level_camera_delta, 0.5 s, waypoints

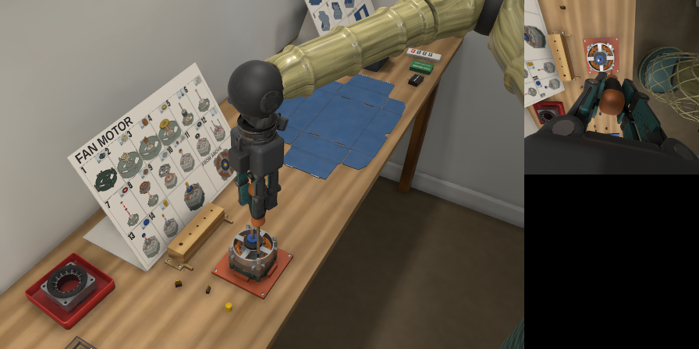R -5 663 660, 1 100 0, 64 -1 -77, 27. Camera 921, 0 68 74, 100 0 0

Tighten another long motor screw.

R500501499501381500473
